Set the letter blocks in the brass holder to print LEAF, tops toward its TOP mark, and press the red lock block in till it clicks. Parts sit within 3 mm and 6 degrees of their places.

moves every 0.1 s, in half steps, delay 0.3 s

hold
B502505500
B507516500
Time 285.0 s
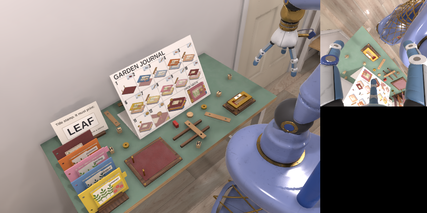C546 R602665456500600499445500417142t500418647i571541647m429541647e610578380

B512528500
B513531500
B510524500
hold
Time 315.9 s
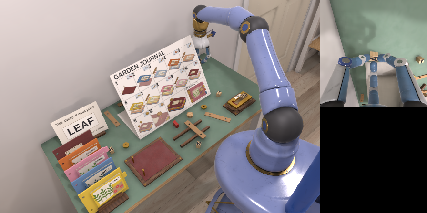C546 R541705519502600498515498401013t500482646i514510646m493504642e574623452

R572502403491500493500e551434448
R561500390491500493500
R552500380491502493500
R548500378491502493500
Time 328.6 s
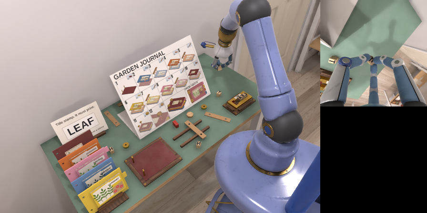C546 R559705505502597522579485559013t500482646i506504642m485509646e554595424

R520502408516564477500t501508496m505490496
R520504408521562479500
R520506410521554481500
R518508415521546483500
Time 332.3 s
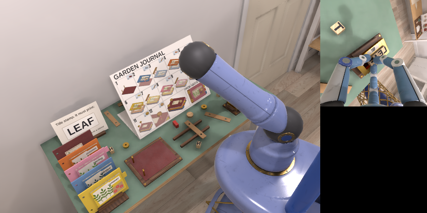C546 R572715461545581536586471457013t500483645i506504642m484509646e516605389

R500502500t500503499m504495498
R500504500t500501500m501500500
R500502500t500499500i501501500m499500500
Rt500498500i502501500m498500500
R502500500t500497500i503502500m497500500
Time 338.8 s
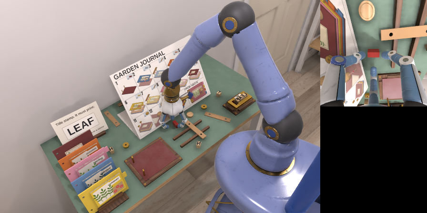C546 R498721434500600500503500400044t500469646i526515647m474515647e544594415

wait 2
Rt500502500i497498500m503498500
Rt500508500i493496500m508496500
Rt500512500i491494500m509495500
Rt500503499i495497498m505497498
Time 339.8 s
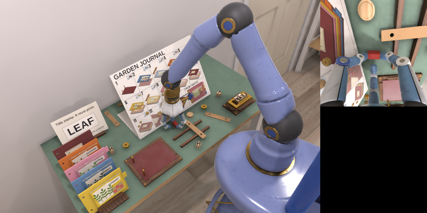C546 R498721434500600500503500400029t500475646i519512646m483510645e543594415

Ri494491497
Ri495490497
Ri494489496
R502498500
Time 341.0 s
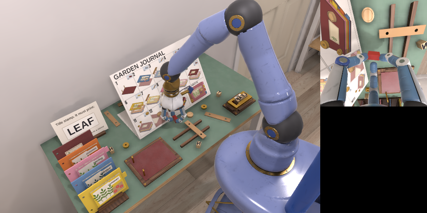C546 R500708434502600501504501400021t500477646i518513646m491505642e549588409

R594496532501496490500
R609500537501496486500
R615502536503494484500
R615502538503494484500
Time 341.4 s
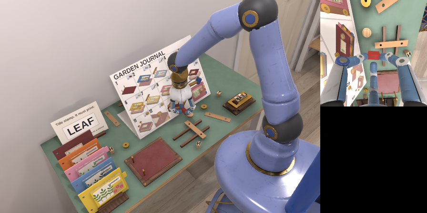C546 R517704440508600502507501400021t500477646i518512646m491505642e557584405

R617500538503494484500
R617500538503494484500
R609502535503496486500
R598506531503496488500i494488496
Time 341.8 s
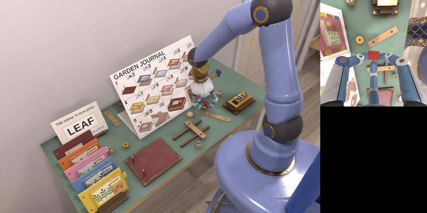C546 R541705447518598504511502401021t500477646i518512646m491505642e564582404

R578514527
R559522520502498494500
R539522513
R525518508502500496500
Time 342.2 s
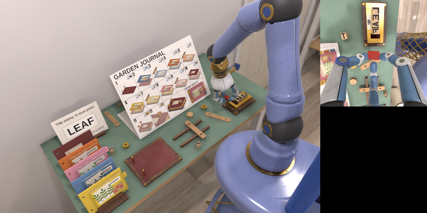C546 R559706453524597505513502401021t500477646i519512647m491505642e568582405

hold
hold
hold
R500500500
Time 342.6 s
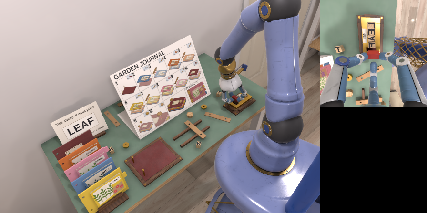C546 R565710455526596506514502401021t500477646i520511647m491505642e568583409

hold
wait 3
R502506502496500506500
R504514504495502510500
R504516504497502508500
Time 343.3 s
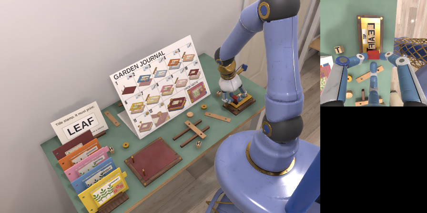C546 R565710455526596506514503401021t500477646i520511647m491505642e568583408

R502516502498502504500
R502512502
R504508504
R502504502
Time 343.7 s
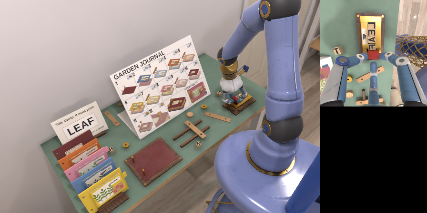C546 R566712455521598503513501401021t500477646i520511647m491505642e569584412

R498504502
R496504502
R494502502
R496500502498500506500
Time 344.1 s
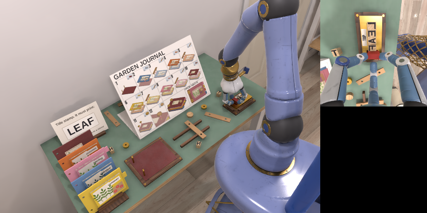C546 R566714456521598503512500401021t500477646i520511647m491505642e569585413

R500500502497500512500
R506502504497500520500
R508504503496500526500
R510506503494500528500i491489494
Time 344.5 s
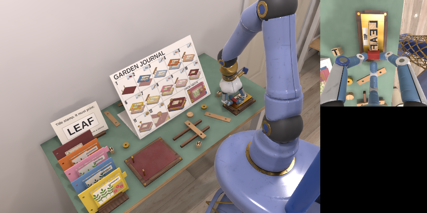C546 R565715456518598502512500401021t500477646i520511647m491505642e571585414

R510506501496500524500e561506510
R506506502497500514500e545506509
R504504500498500506500
R500504500
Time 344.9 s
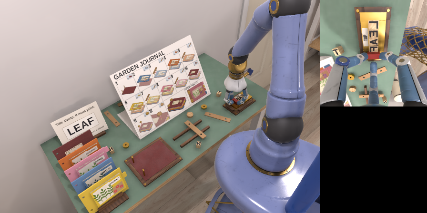C546 R566716456501600499512499401021t500477646i520511647m491505642e581585415

hold
hold
Rt500504498i496494498
R500504500t500499500i500500501e508502503
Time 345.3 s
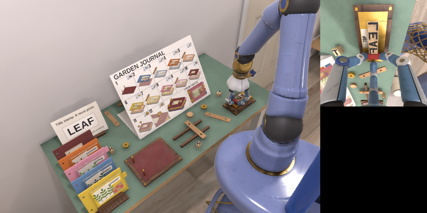C546 R567716456496600498512498401021t500477646i520511646m491505642e584586416

Ri501500500m499501500e512502503
R500502500t500499500i502501500m498501500
R500500500t500498500i503501500m497502500
Rt500497500i503501500m497502500e512500501
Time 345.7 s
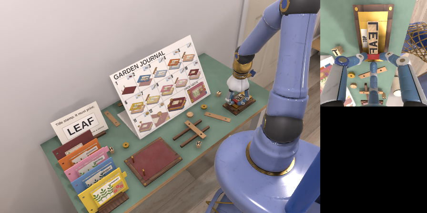C546 R567716456497600498512499401023t500475646i520512646m491505642e585586416

R500494500t500495500i505502501m490505503
R500486500502500500500i505503501m489506504
R494478506502500498500t500499500i503502500m490506504e505494488
R487476511502500496500i500501500m493504502e507496491
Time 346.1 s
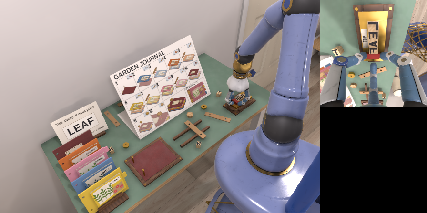C546 R567716456496600498512498401030t500472646i523513646m487508642e587586416

R483484517502500496500i499500500m496503501
R479494519
R483502515500500498500
R493506509500500498500
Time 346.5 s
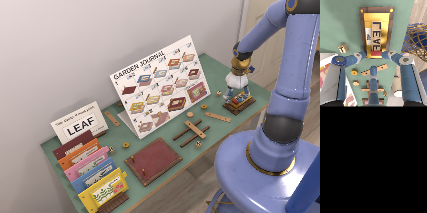C546 R564712459499600500512500401041t500471646i525515647m476514646e587585414

hold
R498500502m499500501
hold
R500500500
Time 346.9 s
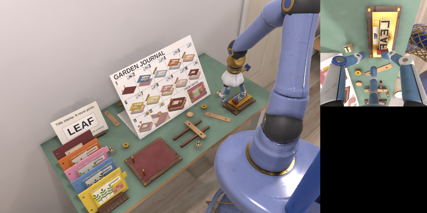C546 R563712461500600500512500401041t500471646i525515647m476514646e586586416

hold
R500504500
R500508500
R500510500
R500510500
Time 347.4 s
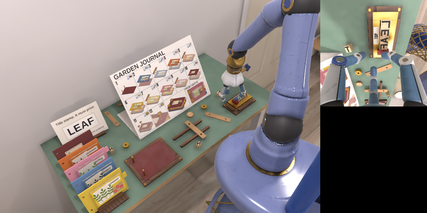C546 R562713461500600500512500401042t500471646i525515647m475514647e586586417

R500510500
R500512500i501500501
R498514500
R498516500
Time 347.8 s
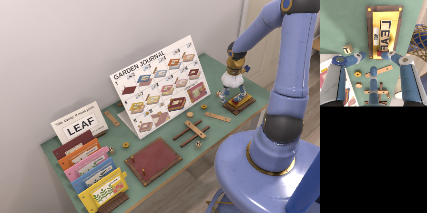C546 R563714461501600500512499401041t500471646i524514645m475514647e586587418

R498516502i502501502
R498516502i503501503
Ri503501504
Ri504501505
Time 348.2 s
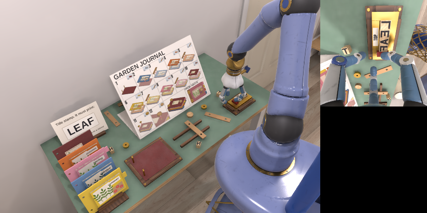C546 R563715461501600499512499401041t500471646i523514644m475514647e585588419

R498500502500500502500
hold
Ri505501504
hold
Ri505501503
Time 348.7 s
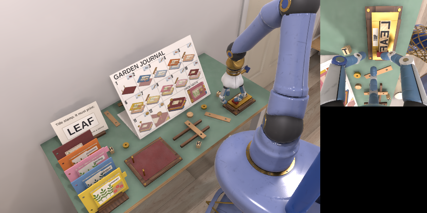C546 R563714461502600499512499401042t500471646i524515647m475514647e585587418

R500508500
R498504498502500504500i506501502
R498490498
R500472500
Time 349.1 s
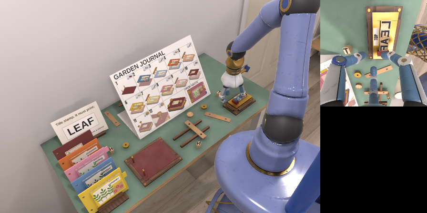C546 R563714461502600499512499401041t500471646i524514647m475514647e585587418

R502446500i500500499
R502428500502500504500i497499498
R500422498i496499498
R502426500
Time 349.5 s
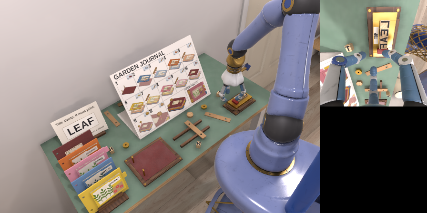C546 R563708461500600500512500401045t500471646i529515649m475514647e586584413

R502436500
R500450500
R500466500
R500480500500500502500
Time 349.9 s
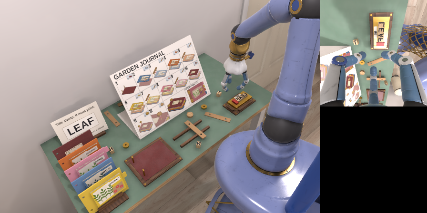C546 R563691461499600501512502401042t500471646i525514647m475514647e584579400

R500492500
hold
hold
hold
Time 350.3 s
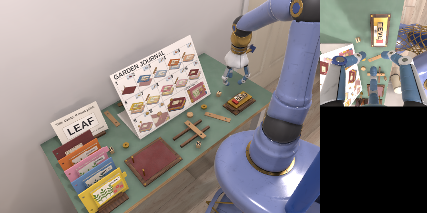C546 R563688461498600501512502401042t500471646i525514647m475514647e583578396

hold
hold
hold
hold
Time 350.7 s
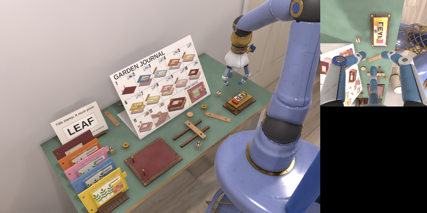C546 R563688461498600501512502401042t500471646i525514647m475514647e583578396

hold
hold
hold
hold
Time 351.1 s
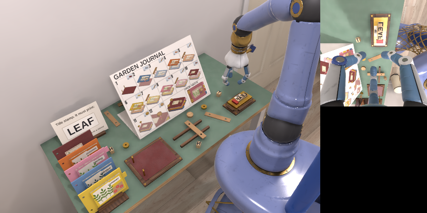C546 R563688461498600501512502401042t500471646i525514647m475514647e583578396

done
